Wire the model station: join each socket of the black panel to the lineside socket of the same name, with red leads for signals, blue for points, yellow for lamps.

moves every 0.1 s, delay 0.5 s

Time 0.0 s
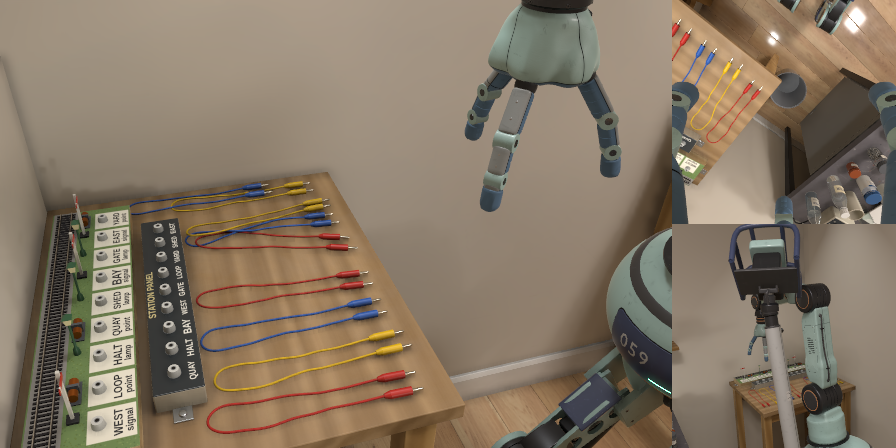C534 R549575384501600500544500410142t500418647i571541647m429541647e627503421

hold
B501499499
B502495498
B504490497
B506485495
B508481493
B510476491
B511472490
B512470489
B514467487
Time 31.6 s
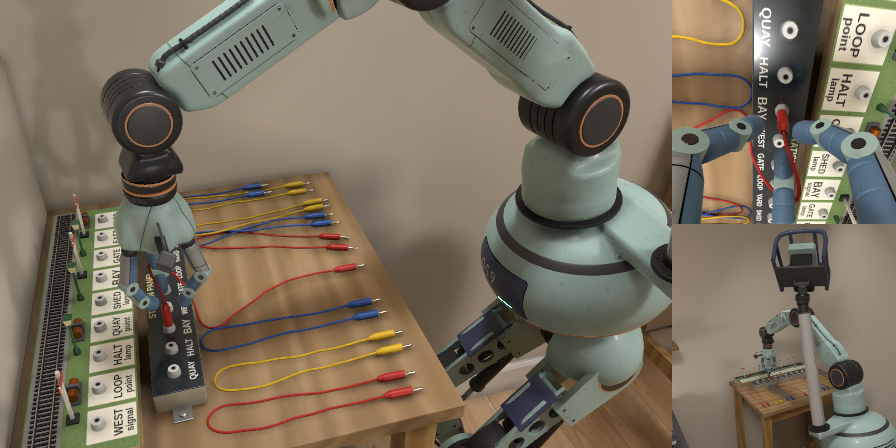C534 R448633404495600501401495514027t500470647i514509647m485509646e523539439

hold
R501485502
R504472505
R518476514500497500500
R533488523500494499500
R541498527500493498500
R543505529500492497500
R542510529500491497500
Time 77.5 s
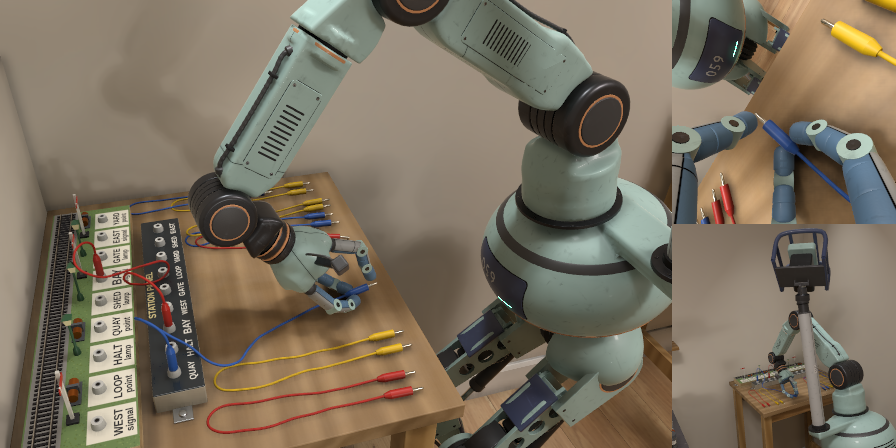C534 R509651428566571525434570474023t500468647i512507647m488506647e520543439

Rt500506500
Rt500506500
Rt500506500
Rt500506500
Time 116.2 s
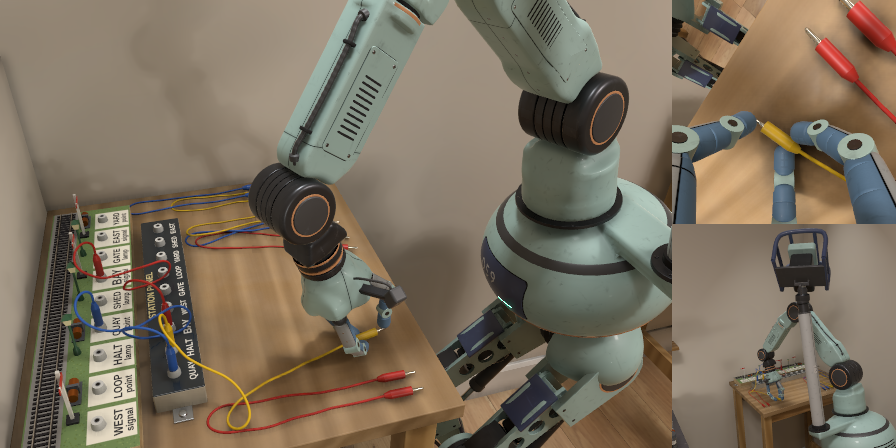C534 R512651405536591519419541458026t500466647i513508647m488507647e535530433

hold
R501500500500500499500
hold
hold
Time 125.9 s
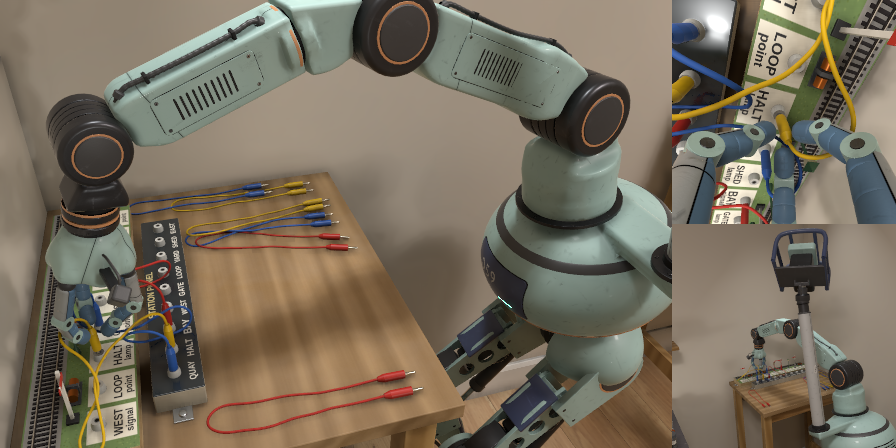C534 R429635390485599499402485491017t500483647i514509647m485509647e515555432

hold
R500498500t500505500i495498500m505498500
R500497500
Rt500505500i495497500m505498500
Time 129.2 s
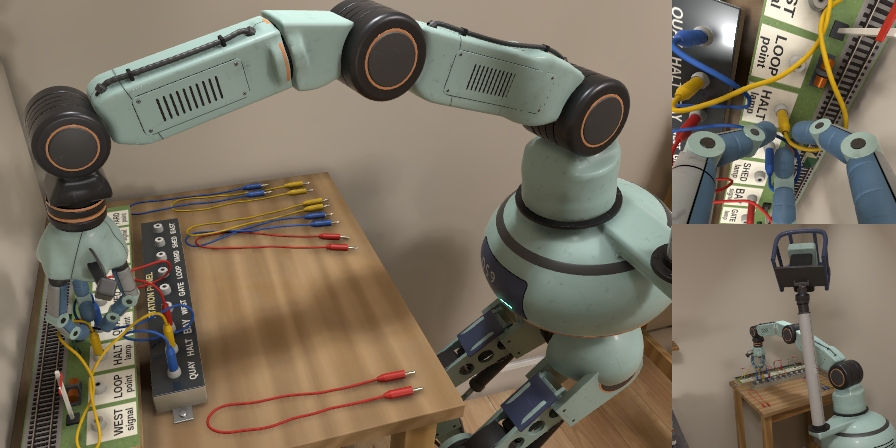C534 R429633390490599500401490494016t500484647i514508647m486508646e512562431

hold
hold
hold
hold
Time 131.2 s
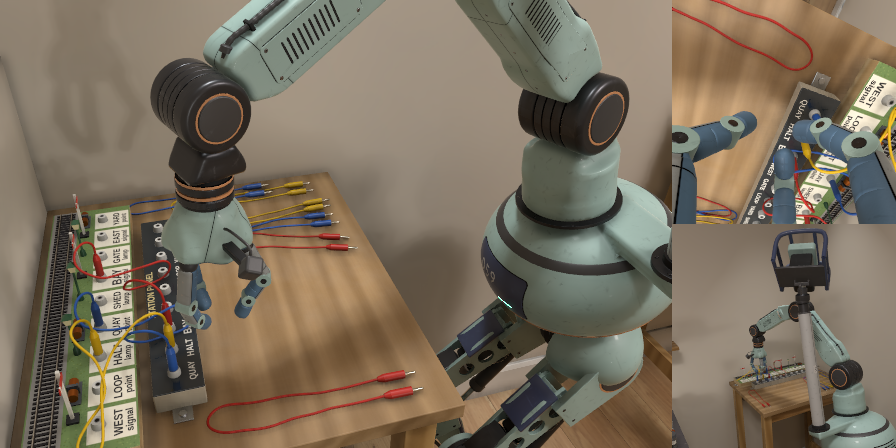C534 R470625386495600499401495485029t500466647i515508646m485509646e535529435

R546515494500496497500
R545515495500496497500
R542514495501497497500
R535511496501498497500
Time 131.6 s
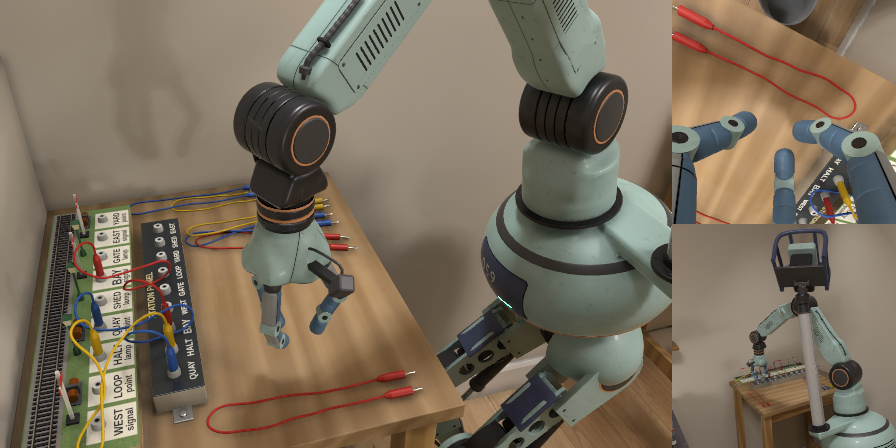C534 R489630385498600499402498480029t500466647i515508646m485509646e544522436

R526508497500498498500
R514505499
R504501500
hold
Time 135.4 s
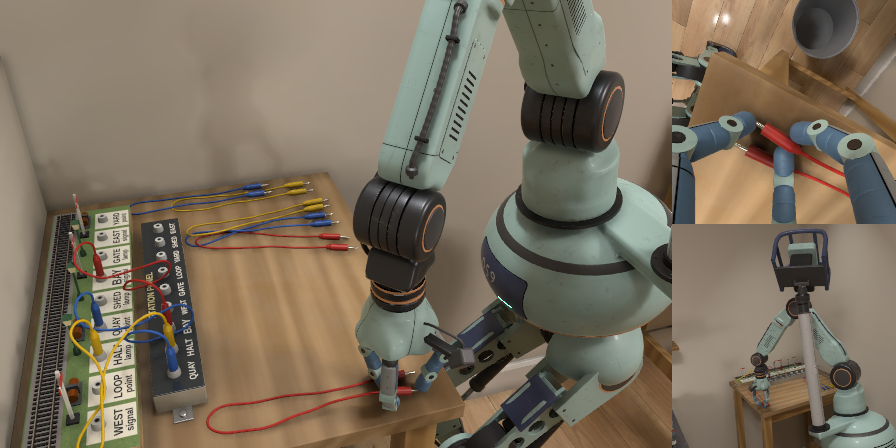C534 R522652382504600501404504474026t500466646i513507647m488507647e548523429

R497500500504500481500
R497501500504500481500
R498501500505500481500
R498501500505500481500
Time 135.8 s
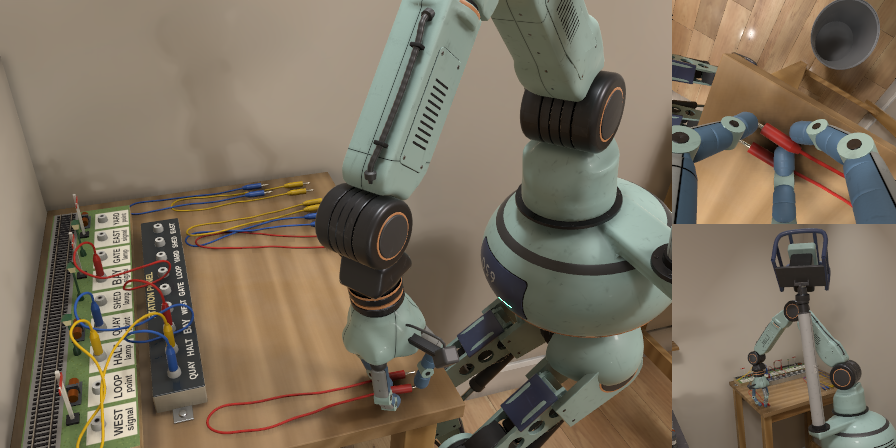C534 R521652382518598505405519475025t500467646i513507647m488507647e544527427

R498501499505500482500
R498501500504500485500
R499501500502500492500
hold
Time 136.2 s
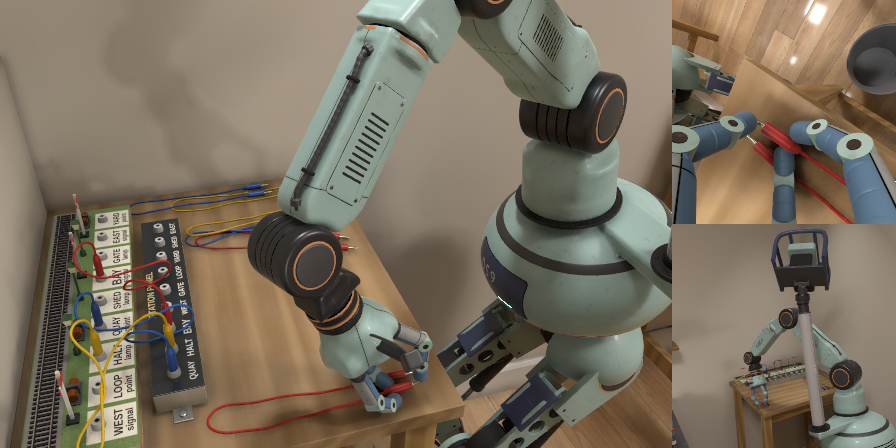C534 R521651382546588512415547477026t500466646i513507647m488507647e535537423

hold
hold
hold
Rt500505500
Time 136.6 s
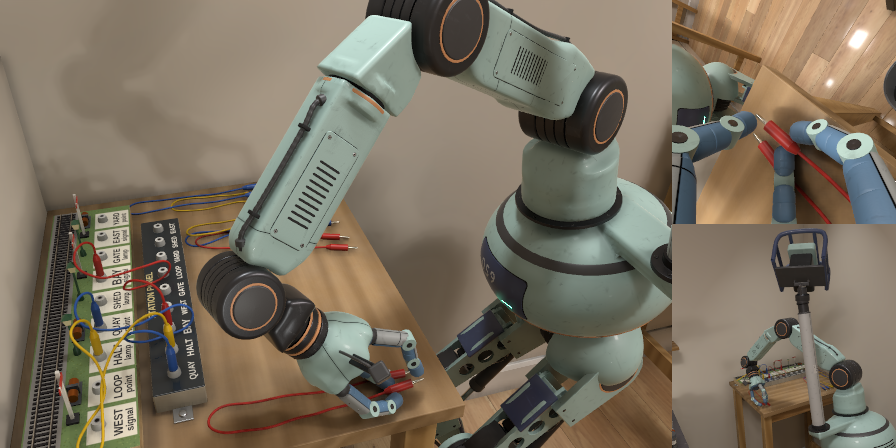C534 R521651382567572518430569481026t500466646i513507647m488507647e526551418

hold
Rt500505500
Rt500505500
Rt500505500
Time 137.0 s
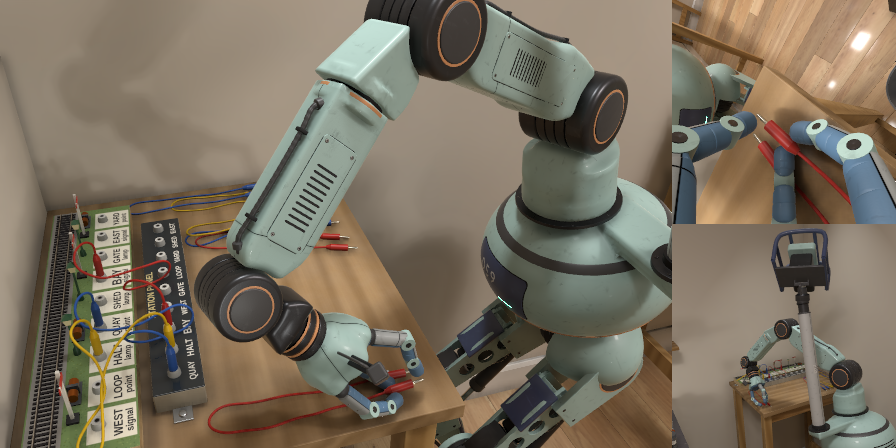C534 R521651382568571518432571482026t500466646i513507647m488507647e526552418

Rt500505500
Rt500505500
Rt500505500
Rt500505500
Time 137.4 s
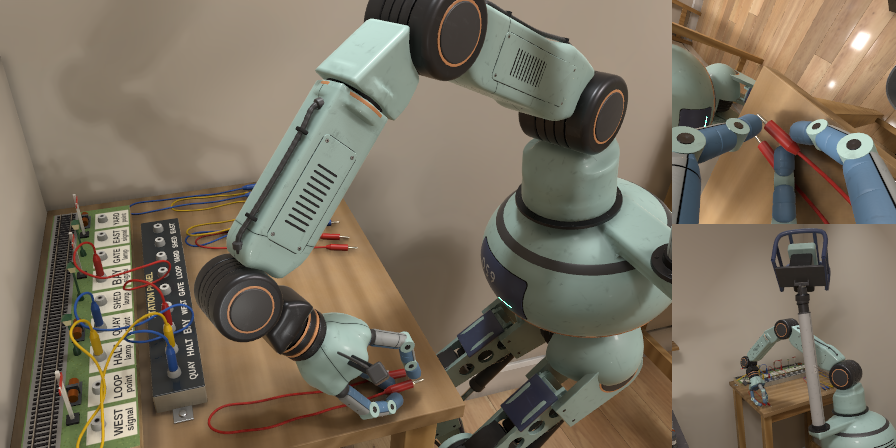C534 R521651382568571518432571482022t500471646i513507647m488507647e526552418

Rt500505500
Rt500505500
Rt500505500
Rt500505500
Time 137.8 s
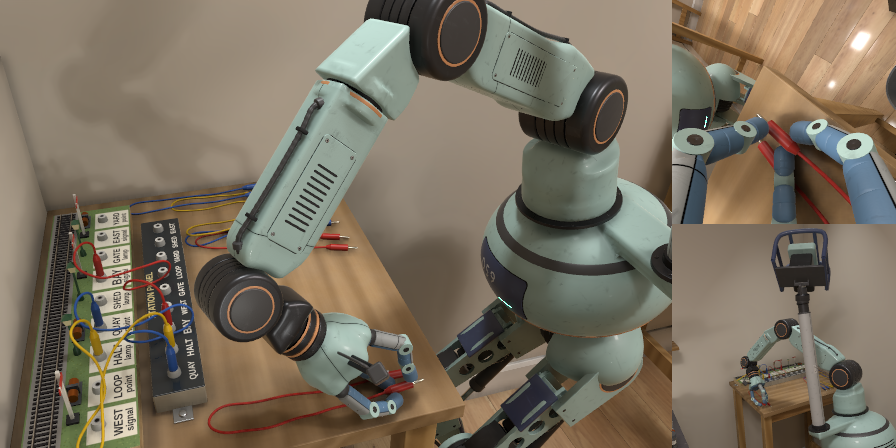C534 R521651382568571518432571482019t500477646i513507647m488507647e526552418

Rt500505500
Rt500505500
Rt500503498i493496497m506496497
Rt500507496i487493494m512493494
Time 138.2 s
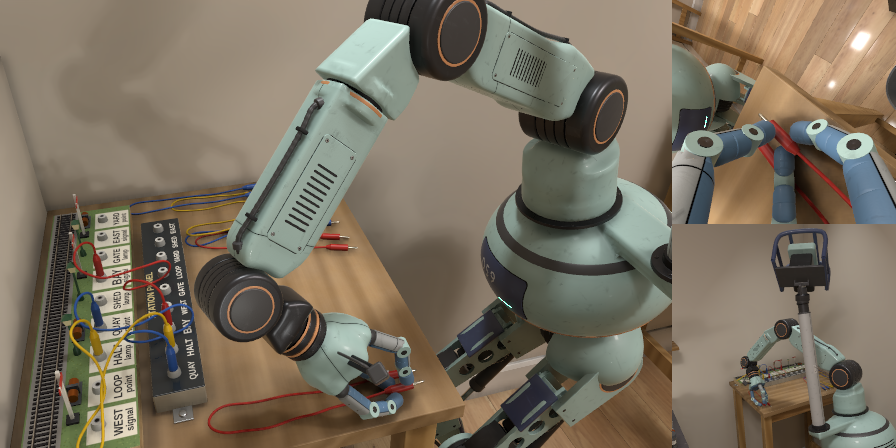C534 R521651382568571518432571482014t500484646i513507647m488507647e526552418

Rt500509495i484491491m516491491
R501500500500500501500
R501500500499500504500
R501499500498500508500
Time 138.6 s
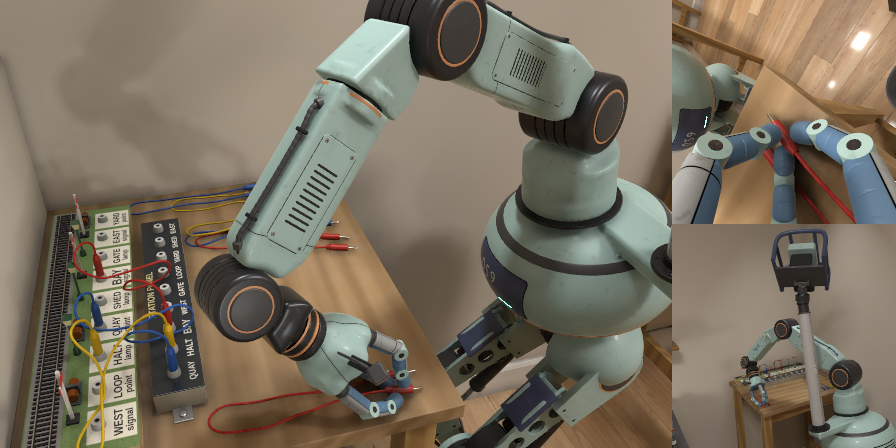C534 R521651382568571518432571482011t500489647i513507647m488507647e526552418

R502497501497500511500
R503496501497500513500
R504495501496500514500
R505494501496500515500
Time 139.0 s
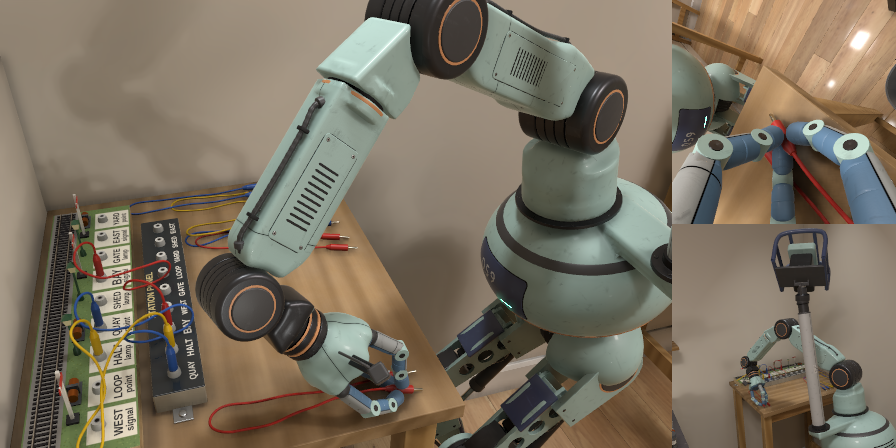C534 R521651382567572518431570481006t500491645i511505646m489505646e526551418

R506493501496500516500
R506491501496500516500
R505489501496500517500
R505487501496500517500
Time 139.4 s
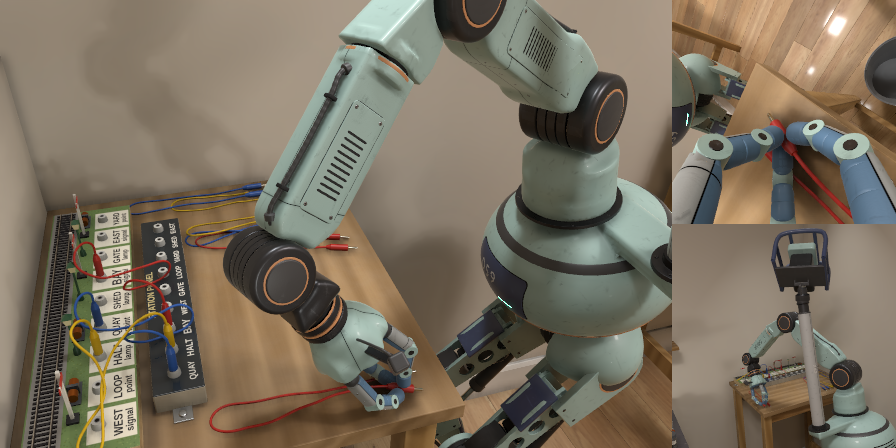C534 R522650382554583515420556479006t500491645i511505646m489505646e531543421

R504486501496500518500
R503486500496500516500
R502492500497500509500
R500498500
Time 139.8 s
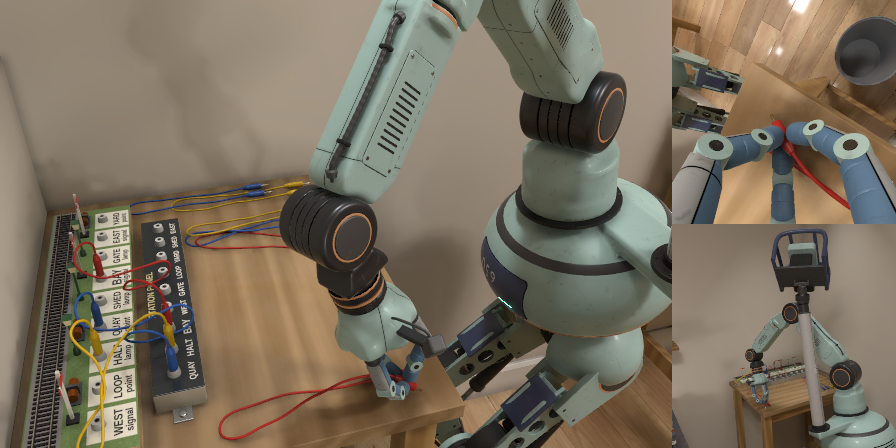C534 R523647383533594509409534476006t500491645i511505646m489505646e540530426

hold
R500500500
hold
R498499501
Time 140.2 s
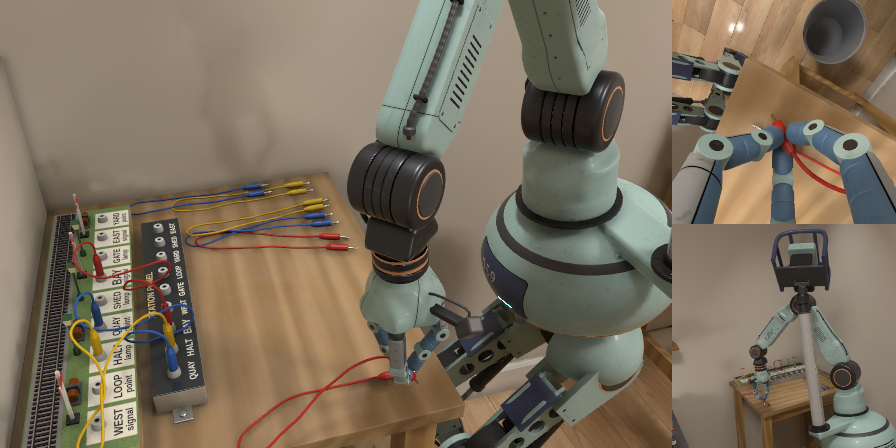C534 R524642383509600502404510474005t500491645i511505646m490505646e551519433

R487497506500498503500
R475494513499495506500
R466491518497493508500
R461489521496491509500
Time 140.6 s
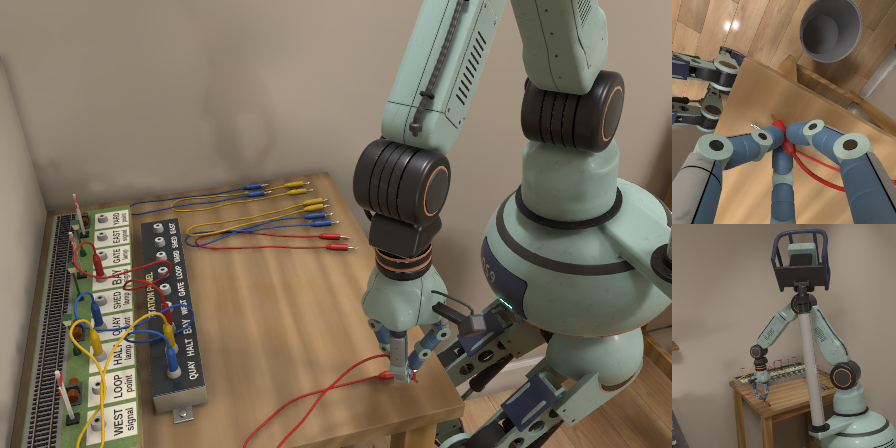C534 R524642383508600502404509474005t500491645i511505646m490505646e552519434

R459489522497491510500
R458489522497491510500
R459489521496491509500
R458489522495491510500
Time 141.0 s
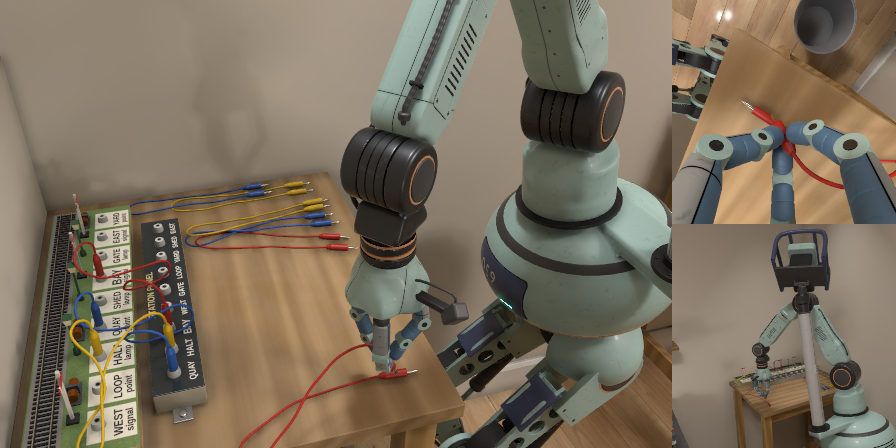C534 R519640386504600501404504471005t500491645i511505646m490505646e552518436

R458489522495492510500
R458489521495492509500
R456490519495491509500
R456492517495491509500
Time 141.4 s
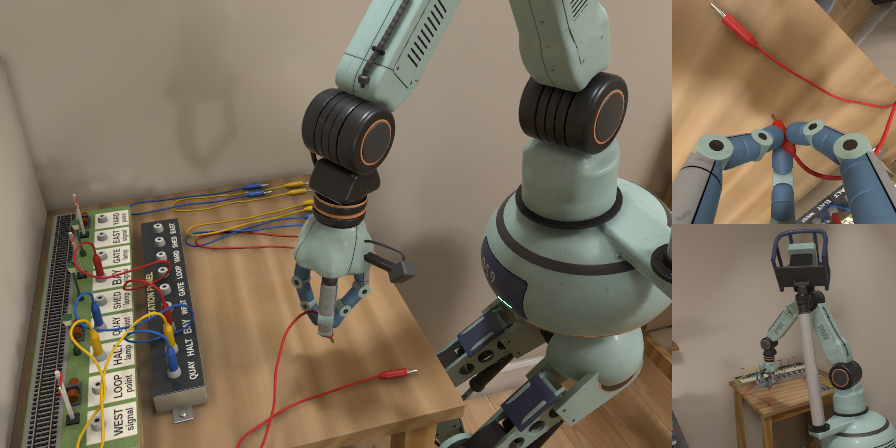C534 R498635396489599494411488457005t500491645i511505646m490505646e551515443

R454493512495491509500
R452495506494492508500
R453499502496494505500
R457502502498497503500
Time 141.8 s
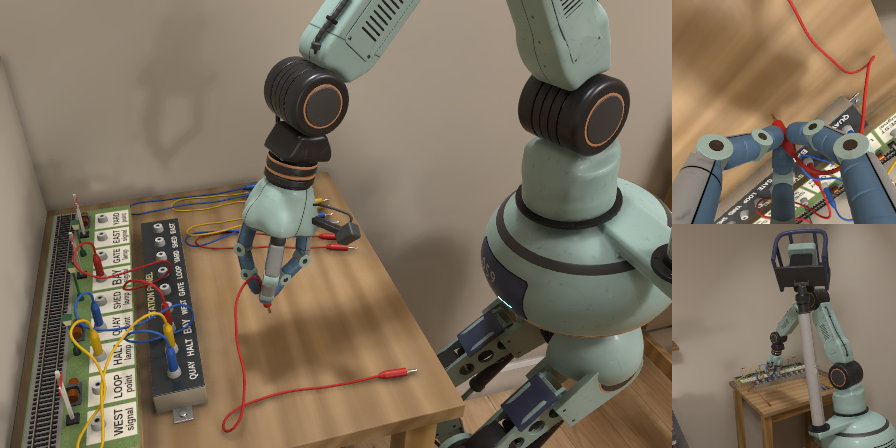C534 R479630404478596483420472447005t500491645i511505646m490505646e550514449

R469505510
R482508518
R492510515
R497513509
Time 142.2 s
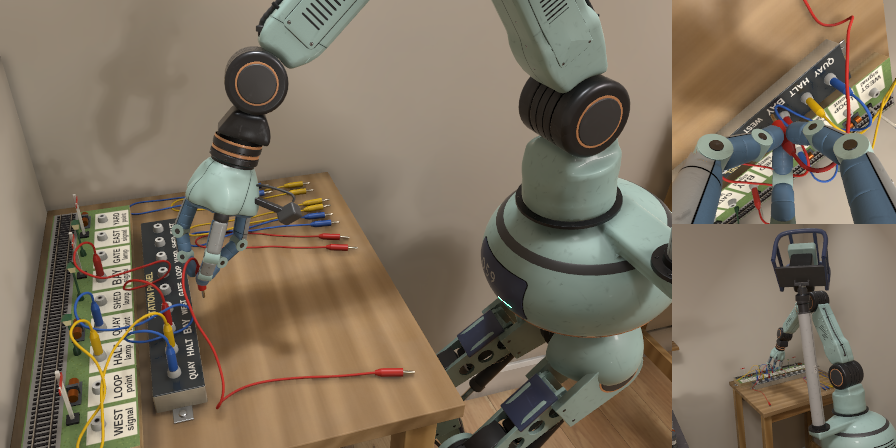C534 R458627408470591472430459441005t500491645i511505646m490505646e543518452

R500508503
hold
R501500500
hold
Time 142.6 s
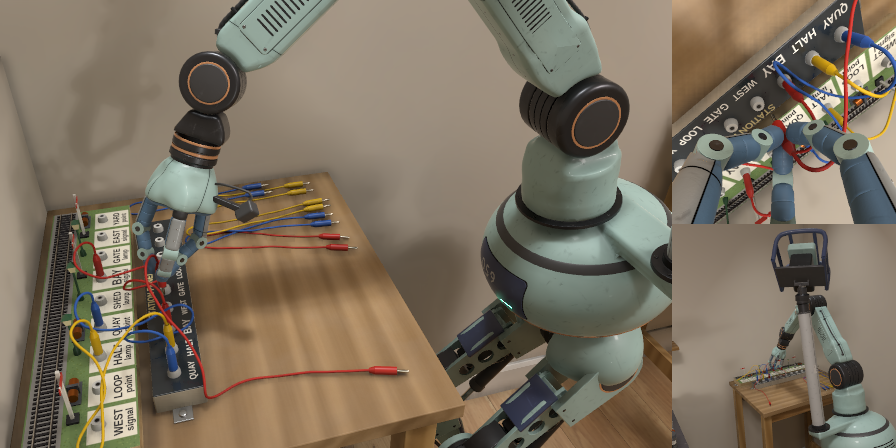C534 R446630413469590470432457440005t500491645i511505646m490505646e534524452

hold
hold
hold
hold
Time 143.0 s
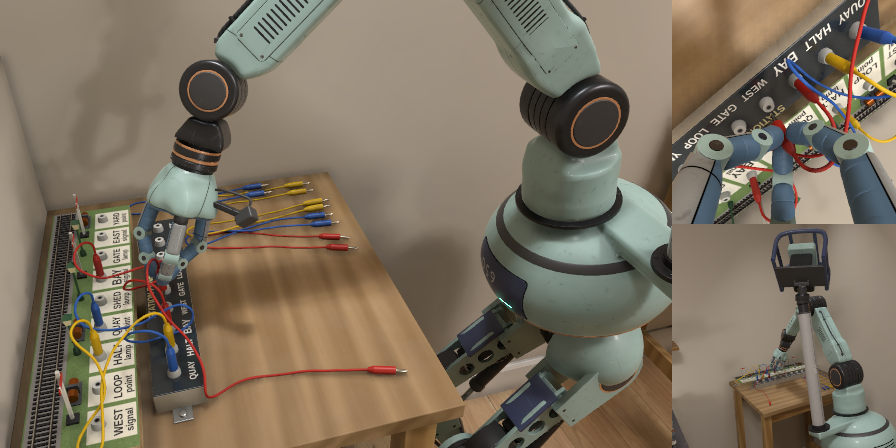C534 R445633414469590470432457440005t500491645i511505646m490505646e532525452

hold
R500503500
R501506499501500501500
R501506499
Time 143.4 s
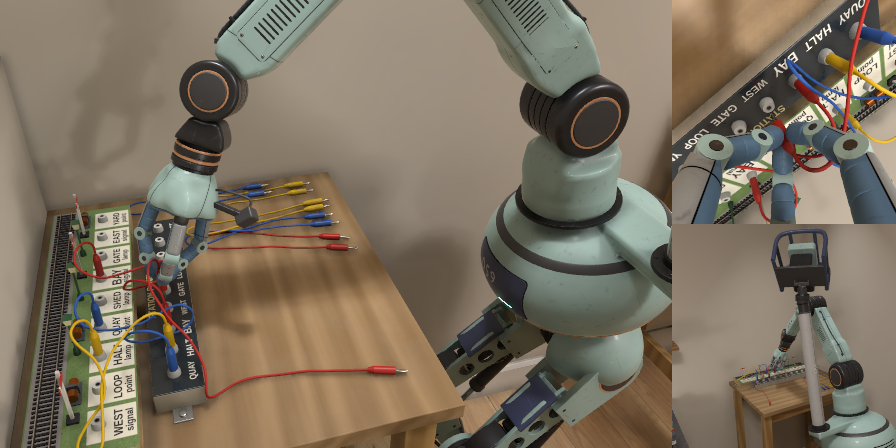C534 R446633414469590470432457440005t500491645i511505646m490505646e532525452

R500504500
R499503500
R499503500
R499502500
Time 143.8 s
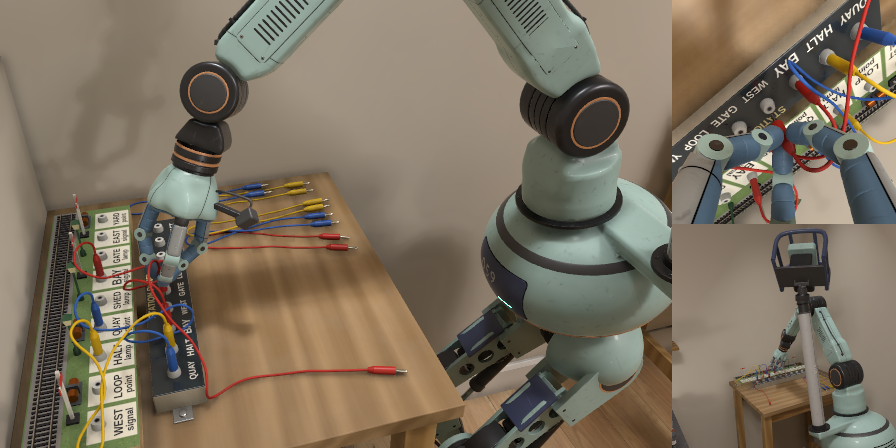C534 R446633414469590470432457440005t500491645i511505646m490505646e532525452

R499501500
R499502500
R500503500
hold
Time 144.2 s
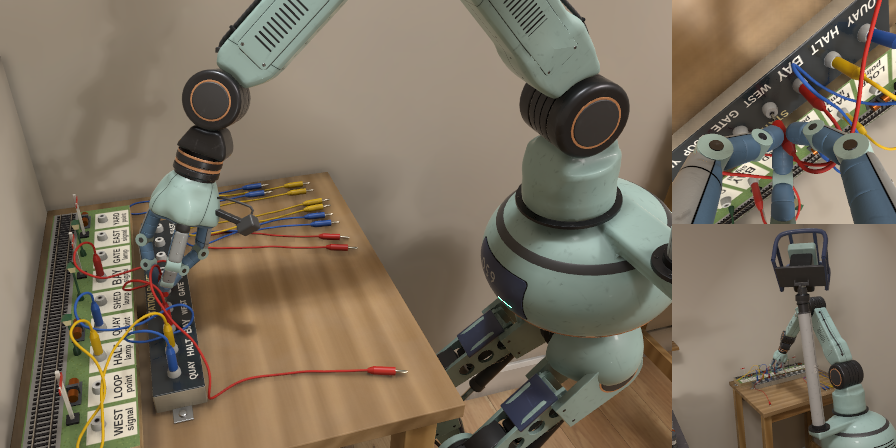C534 R446635414468590471433457440005t500491645i511505646m490505646e531526452

hold
hold
R500502500
R500504500
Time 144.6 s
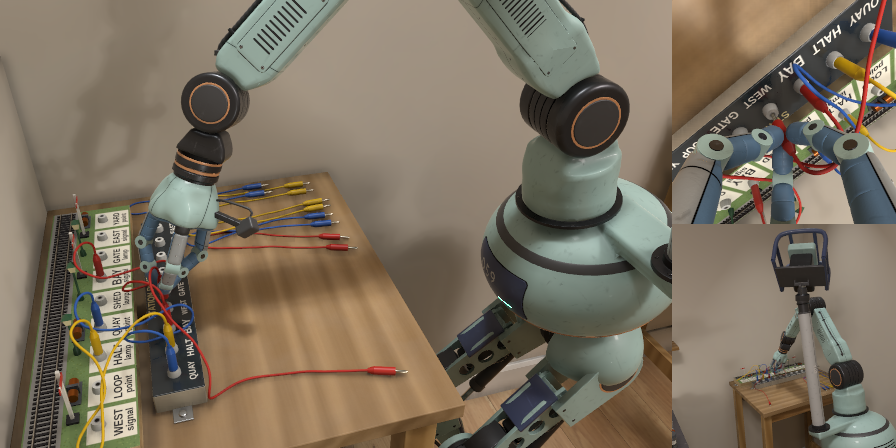C534 R445637414468590471433457440005t500491645i511505646m490505646e531526452

R500506500
R500507500
hold
hold
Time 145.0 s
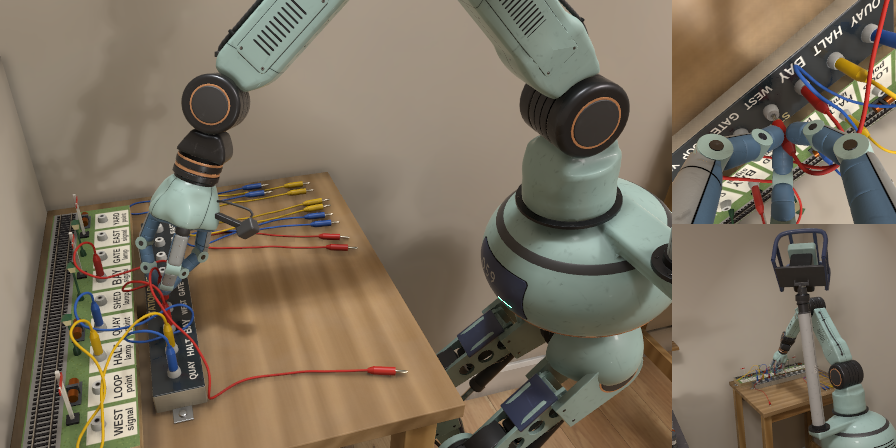C534 R445637414468590471433457440005t500491645i511505646m490505646e530526452

hold
hold
R500501500t500506496i487495493m512494493
R500500499500500498500t500503499i494498498m505497498
